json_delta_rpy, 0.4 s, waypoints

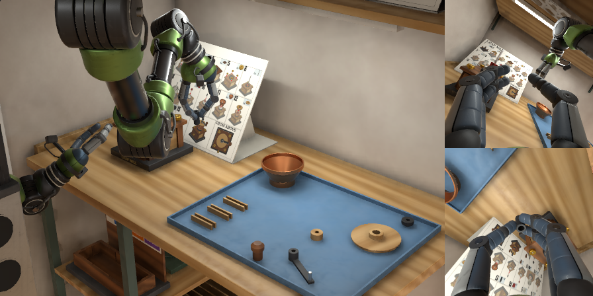R 549 63 190, -5 5 -100, -81 59 7, 4, tips 0 -11 145, 12 9 147, -12 11 147. L 334 183 177, 92 12 36, -6 -89 45, 30, tips 0 24 145, 12 -23 146, -12 -23 146. Base. Camera -564 -1135 880, 64 64 -44, 70 -72 -3

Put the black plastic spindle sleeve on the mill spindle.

{"right": {"position": {"x": 4.0, "y": 156.1, "z": 76.0}, "rotation": {"roll": 0.9, "pitch": 0.0, "yaw": 17.2}, "grip": 0.00, "thumb": {"thumb_x": 0.0, "thumb_y": 9.6, "thumb_z": -3.8}, "index": {"index_x": 0.0, "index_y": -7.9, "index_z": -3.0}, "middle": {"middle_x": 0.0, "middle_y": -8.0, "middle_z": -3.0}}, "left": {"position": {"x": 0.0, "y": 0.3, "z": -0.1}, "rotation": {"roll": 0.1, "pitch": 0.0, "yaw": 0.0}, "thumb": {"thumb_x": 0.0, "thumb_y": 0.1, "thumb_z": 0.0}, "index": {"index_x": 0.0, "index_y": -0.1, "index_z": -0.1}, "middle": {"middle_x": 0.0, "middle_y": 0.1, "middle_z": -0.2}}, "base": {"forward": 0.0, "left": -0.1, "turn_left": 0.0}}
